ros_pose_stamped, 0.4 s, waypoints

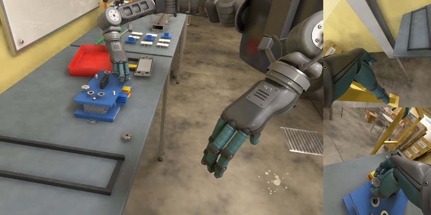R 447 -367 87, -1 0 -100, 18 98 0, 34, tips 15 22 123, 24 71 125, 3 71 125, -10 41 59. L 496 235 229, 0 0 -100, -100 0 0, 96, tips 15 12 123, 21 -106 124, 4 -106 125, -12 -107 122. Base. Camera 792 433 533, -46 -69 -56, -85 53 5
right_pose: {position: {x: 0.4470, y: -0.3673, z: 0.0867}, orientation: {x: -0.091, y: -0.996, z: -0.001, w: 0.004}}
right_gripper: {position: 0.0344}
right_thumb: {thumb_x: 0.0153, thumb_y: 0.0218, thumb_z: 0.1235}
right_index: {index_x: 0.0243, index_y: 0.0709, index_z: 0.1249}
right_middle: {middle_x: 0.0033, middle_y: 0.0714, middle_z: 0.1253}
right_ring: {ring_x: -0.0098, ring_y: 0.0414, ring_z: 0.0590}
left_pose: {position: {x: 0.4959, y: 0.2346, z: 0.2288}, orientation: {x: 0.707, y: -0.707, z: 0.000, w: 0.001}}
left_gripper: {position: 0.0960}
left_thumb: {thumb_x: 0.0151, thumb_y: 0.0120, thumb_z: 0.1231}
left_index: {index_x: 0.0211, index_y: -0.1057, index_z: 0.1242}
left_middle: {middle_x: 0.0040, middle_y: -0.1062, middle_z: 0.1253}
left_ring: {ring_x: -0.0125, ring_y: -0.1069, ring_z: 0.1215}
base: {forward: 0.0000, left: 0.0000, turn_left: 0.000}

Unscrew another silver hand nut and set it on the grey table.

right_pose: {position: {x: 0.4462, y: -0.3665, z: 0.0868}, orientation: {x: -0.439, y: -0.898, z: -0.006, w: 0.005}}
right_gripper: {position: 0.0346}
right_thumb: {thumb_x: 0.0154, thumb_y: 0.0211, thumb_z: 0.1244}
right_index: {index_x: 0.0236, index_y: 0.0721, index_z: 0.1254}
right_middle: {middle_x: 0.0065, middle_y: 0.0714, middle_z: 0.1253}
right_ring: {ring_x: -0.0098, ring_y: 0.0406, ring_z: 0.0655}
left_pose: {position: {x: 0.4962, y: 0.2348, z: 0.2291}, orientation: {x: 0.707, y: -0.707, z: 0.000, w: 0.000}}
base: {forward: -0.0001, left: 0.0000, turn_left: 0.000}
